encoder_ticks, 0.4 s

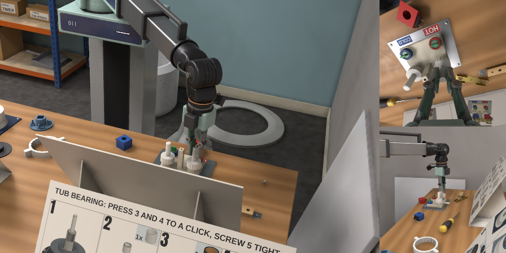R joints -44 86 166 167 0 -86 62, 616 552 87, 0 0 -100, 31 95 0, 13. Torso joints 663. Base. Camera 1582 764 752, -83 -20 -51, -28 96 8
1544,3024,166,167,2049,1072,2758,13,663,0,0,2048

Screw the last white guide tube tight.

1544,3023,166,167,2049,1074,3508,0,663,0,0,2048
